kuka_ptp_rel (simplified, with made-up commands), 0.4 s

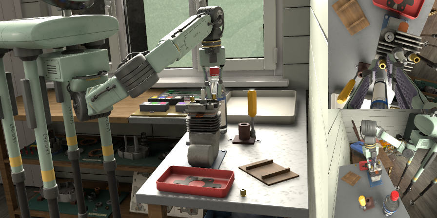R joints 20 109 -64 105 117 -108 -33, 562 255 234, 0 1 -100, -80 -60 0, 20. Torso joints 615. Base. Camera 1313 -813 536, -65 71 -26, 75 66 -8

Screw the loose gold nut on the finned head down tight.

PTP_REL {A1 -0.77, A2 -0.08, A3 -0.14, A4 -0.79, A5 -0.21, A6 -0.55, A7 -47.83}
